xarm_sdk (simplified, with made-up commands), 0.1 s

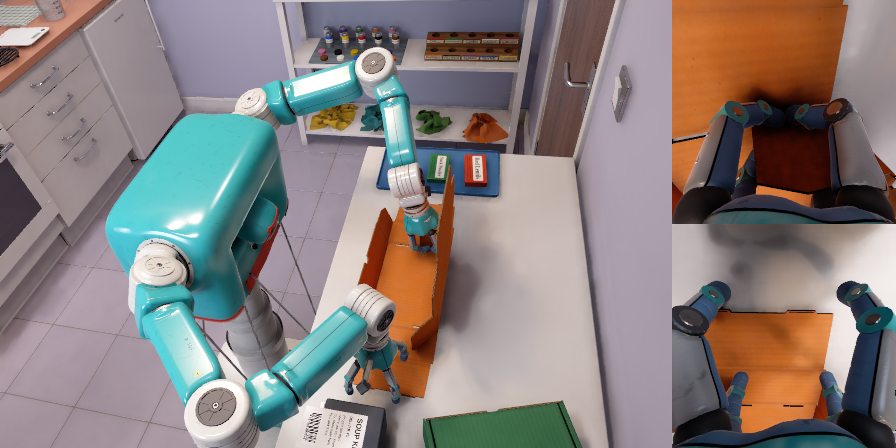R 446 -258 30, 1 0 -100, -70 71 -1, 113, tips 0 -63 123, 63 0 124, 0 63 123, -63 0 123. L 508 109 9, 28 -2 -96, 71 67 19, 6, tips 0 11 119, 8 0 116, 0 -8 116, -10 0 118. Base. Camera 592 -751 973, -25 66 -71, 96 24 -11
right.set_servo_cartesian([445.7, -257.6, 30.4, -179.6, 0.2, -135.4])
right.set_gripper_position(761)
right.move_thumb(0.0, -63.0, 123.3)
right.move_index(62.8, 0.0, 123.7)
right.move_middle(0.0, 63.3, 123.4)
right.move_ring(-63.4, 0.0, 123.0)
left.set_servo_cartesian([507.6, 108.5, 9.0, 168.6, 11.4, 131.1])
left.set_gripper_position(41)
left.move_thumb(0.0, 11.3, 118.5)
left.move_index(8.3, 0.0, 116.0)
left.move_middle(0.0, -8.2, 116.0)
left.move_ring(-9.9, 0.0, 117.9)
base.move(0.0, 0.0, 0.0)

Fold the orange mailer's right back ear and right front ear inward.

right.set_servo_cartesian([417.6, -259.2, 28.1, -179.6, 0.0, -135.4])
right.set_gripper_position(763)
right.move_thumb(0.0, -63.1, 123.3)
right.move_index(62.9, 0.0, 123.7)
right.move_middle(0.0, 63.9, 123.5)
right.move_ring(-63.8, 0.0, 123.5)
left.set_servo_cartesian([506.1, 109.5, -7.2, 169.0, 10.9, 131.2])
left.set_gripper_position(55)
left.move_thumb(0.0, 12.1, 119.3)
left.move_index(8.5, 0.0, 117.9)
left.move_middle(0.0, -9.2, 118.2)
left.move_ring(-9.9, 0.0, 117.8)
base.move(-0.2, 0.0, 0.0)
